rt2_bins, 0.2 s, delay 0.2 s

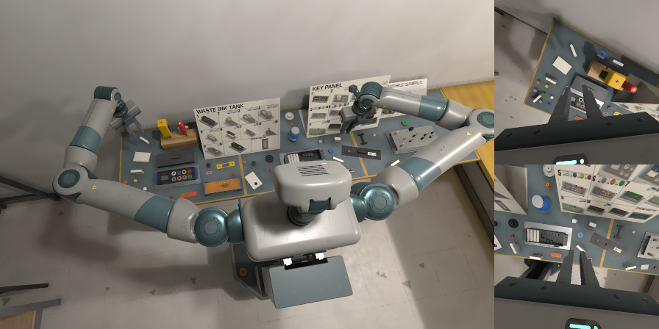R 440 -369 264, 0 -1 -100, 0 -100 1, 16. L 585 567 268, 1 0 -100, 56 -83 1, 28. Base. Camera -61 158 1265, 38 -5 -92, -16 -99 -1

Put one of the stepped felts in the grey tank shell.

0 126 127 129 128 128 128 223 126 127 129 129 128 128 200 133 125 128
